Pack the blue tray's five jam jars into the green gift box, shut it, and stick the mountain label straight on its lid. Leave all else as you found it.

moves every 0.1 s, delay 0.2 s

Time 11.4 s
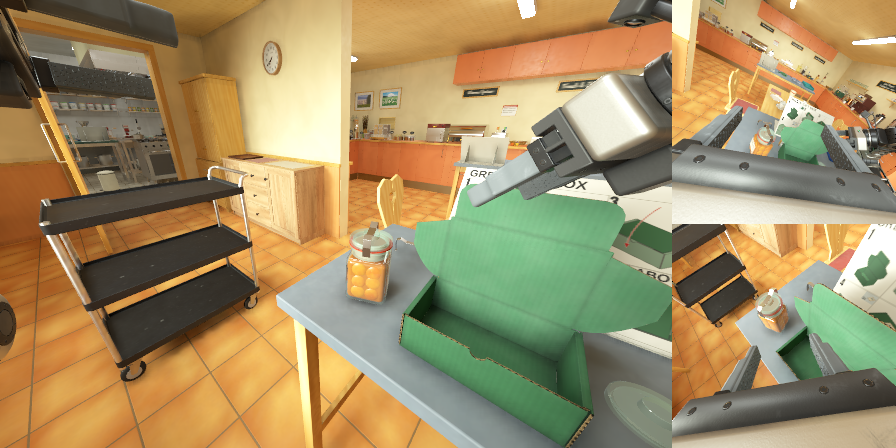C523 R547523316476567570595500532069e614535271 L458492317570507571571475434110e398555293 E506523

B518498421
B517499425
B516499428
B515499432
B514499437
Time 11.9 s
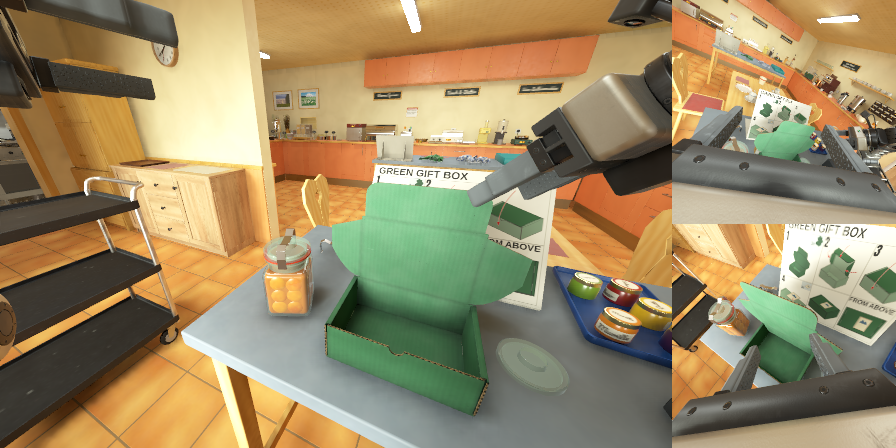C523 R547523316476567570595500532069e614535271 L458492317570507571571475434110e398555293 E506523

B513500444
B511500450
L499500500 B510500456
B508499463
B507500470
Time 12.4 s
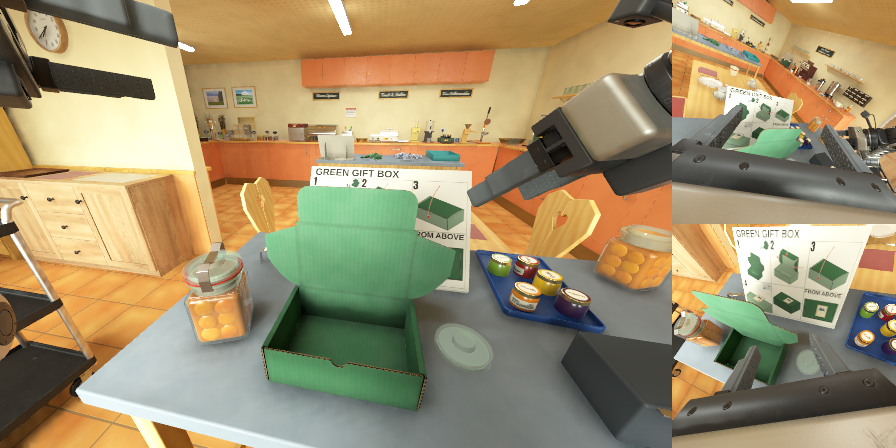C523 R547523316476567570595500532069e614535271 L458492317570507572571475434110e398555293 E506523

R499500500 L499500499 B505500478
B503500486
R499500500500499500500 B502500493
hold
hold
